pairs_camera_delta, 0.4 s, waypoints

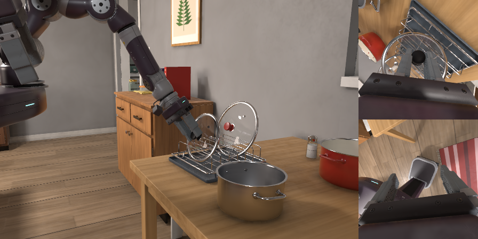R -269 -96 539, 18 84 51, 33 44 -83, 94. L 49 50 986, 58 81 1, -58 41 70, 29. Base. Camera 361, 0 -98 -19

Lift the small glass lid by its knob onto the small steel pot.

R: position x=-1 y=+0 z=+0 rotation rx=+0.0 ry=+0.0 rz=-0.1 | L: position x=+10 y=-59 z=-11 rotation rx=-1.2 ry=-0.4 rz=-0.3 grip=-10 | base forward=+0 left=+0 turn_left=+0.0
